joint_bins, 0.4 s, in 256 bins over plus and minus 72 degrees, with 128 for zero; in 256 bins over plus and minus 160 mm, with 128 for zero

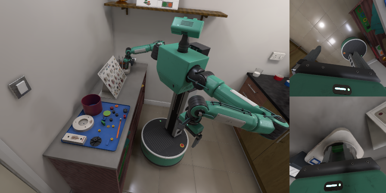R joints 104 135 -116 102 -108 70 33, 130 -764 77, 7 -13 -99, 87 49 0, 35. L joints 2 88 13 126 97 -103 37, 389 449 313, 0 0 -100, 0 -100 0, 110. Torso joints 664. Base. Camera 818 675 900, -44 -64 -63, -85 53 7

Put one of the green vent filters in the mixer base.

128 128 128 128 128 128 128 108 128 128 128 128 128 128 128 255 128 128 128 128
